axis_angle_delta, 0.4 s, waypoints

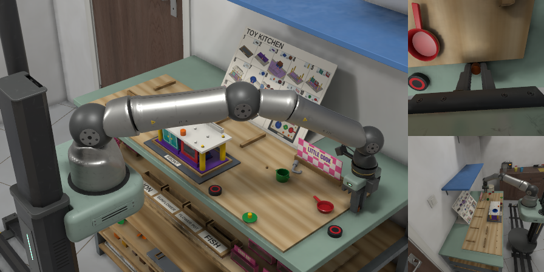R 606 -438 15, 0 0 -100, 100 1 0, 17. Base. Camera -540 -1154 1094, 53 65 -55, 77 -64 0

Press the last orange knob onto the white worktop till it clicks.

position: -0.7 1.3 2.3; rotation: -0.15 -0.09 0.99 1.0; gripper: 0.0
base: 0.0 0.1 0.0
